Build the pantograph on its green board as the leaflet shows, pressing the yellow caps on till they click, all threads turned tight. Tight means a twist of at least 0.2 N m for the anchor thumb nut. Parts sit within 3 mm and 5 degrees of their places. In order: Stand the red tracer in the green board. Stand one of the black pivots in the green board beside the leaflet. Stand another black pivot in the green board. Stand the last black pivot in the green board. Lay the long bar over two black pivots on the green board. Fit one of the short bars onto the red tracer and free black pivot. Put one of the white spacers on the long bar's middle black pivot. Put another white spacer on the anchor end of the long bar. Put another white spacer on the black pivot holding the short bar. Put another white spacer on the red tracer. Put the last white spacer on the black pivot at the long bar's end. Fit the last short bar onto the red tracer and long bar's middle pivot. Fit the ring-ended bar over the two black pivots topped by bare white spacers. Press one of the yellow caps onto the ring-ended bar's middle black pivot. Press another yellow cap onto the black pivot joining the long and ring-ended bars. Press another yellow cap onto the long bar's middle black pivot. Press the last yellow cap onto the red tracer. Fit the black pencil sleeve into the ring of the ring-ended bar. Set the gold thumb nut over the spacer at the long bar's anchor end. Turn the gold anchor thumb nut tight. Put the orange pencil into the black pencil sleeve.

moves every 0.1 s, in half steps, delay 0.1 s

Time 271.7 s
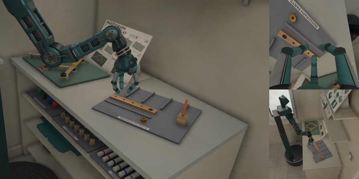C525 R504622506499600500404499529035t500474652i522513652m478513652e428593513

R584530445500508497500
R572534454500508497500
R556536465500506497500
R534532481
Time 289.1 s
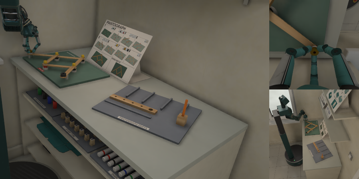C525 R355636639500600500402500482020t500483652i516509652m483510653e360580573

R499498502500502500500
hold
Rt500508497i489494495m512493495
R499500502500498500500t500503499i496498499m504497499
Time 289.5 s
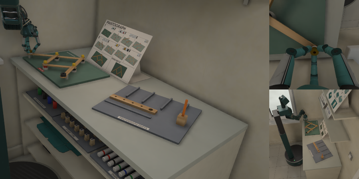C525 R355636639500600500401500486020t500483652i516509652m483510653e360578574

R499500502500490500500t500499500i501500500m499500500
R499500502499456502500m499501500
R499502502499422502500t500499499i501501499m498501499
R500502500500408500500t500498499i501501499m497501499
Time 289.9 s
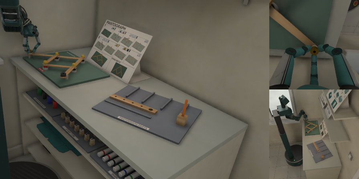C525 R354636639500600500407500464024t500481653i518510653m482511653e360580572

R501500498502406501500t500497500i502501500m497502500
R501500498500404500500t500497500i502501500m498501501
R503500500500404500500m499500500
R503500500500404500500
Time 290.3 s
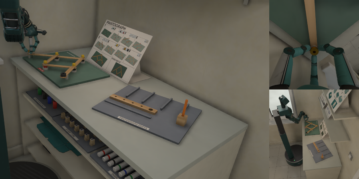C525 R354636639500600499454499411030t500478652i520512652m479512653e365589563

R503500500502410501500t500502500i497498500m503498500
R501500498502446501500t500504500i496497500m504498500
R500500500t500504500m504498500
R500502500500502500500t500504500i495497500m505497500
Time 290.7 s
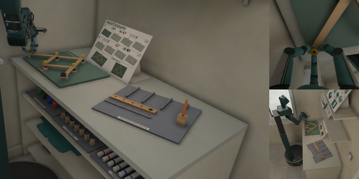C525 R354636639500600500503500400024t500480652i518510653m481511653e370593559

R500502500500512500500t500502500i499500500m501500500
R501502498498542499500t500504498i493496496m507496496
R501502498498576499500t500508496i487493493m513493493
R500500500500592500500t500512494i484491491m517490491
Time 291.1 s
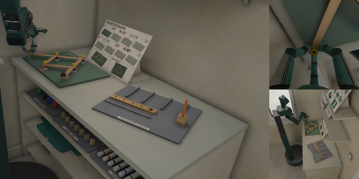C525 R355636639500600500481500402021t500481652i516509652m483510652e369592559

R500498500500596500500
R499498502501596498500
R500498503501594498500
R500498503500594500500
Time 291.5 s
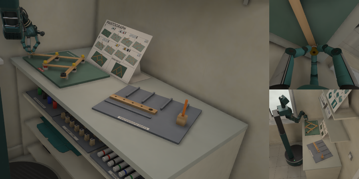C525 R354636639500600500421500439020t500482652i515509652m484510652e363587565

R500498503500588500500t500509496i489493494m512493494
R500498503500554500500t500503499i496498498m504498498
R500498503500510500500t500499500i501500500m499500500
R500498503500460500500t500498500m499501500
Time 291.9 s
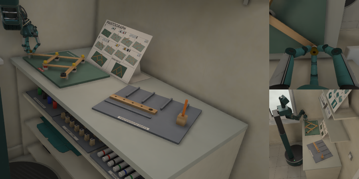C525 R354636639500600500401500484021t500482652i516510652m483510652e360578574

R500500503499422502500t500498500i501500500m499501500
R500502500499406502500t500498500i501500499m498501500
R501500498502404501500t500498500m498501500
R501500498502404501500
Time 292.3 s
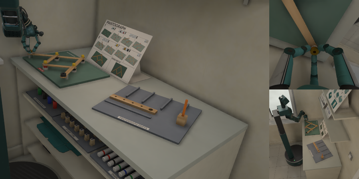C525 R354636639500600499425499434026t500479652i519511652m481511652e362585567

R501500498500404500500
R500500500500404500500t500499500i501501500
R502500501502412501500t500502500i499500501m502499500
R502500501502446501500t500504500i497498501m504498500
